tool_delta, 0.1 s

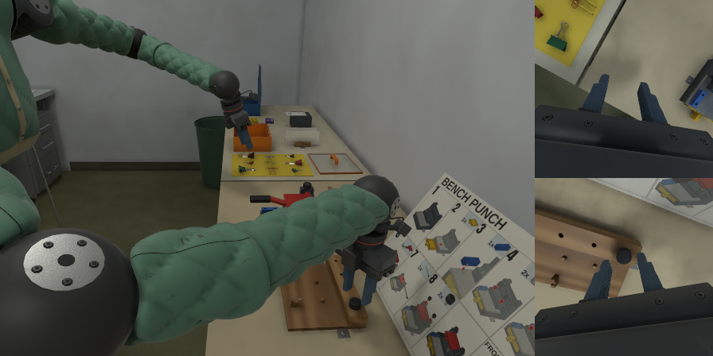R 197 493 558, 0 100 0, 59 0 -81, 38. L -58 385 1144, 31 94 14, 41 0 -91, 44. Base. Camera 1349, 1 41 91, 100 -3 0

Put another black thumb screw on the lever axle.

R501500520500500500499 L500500500500500500500 B500500500
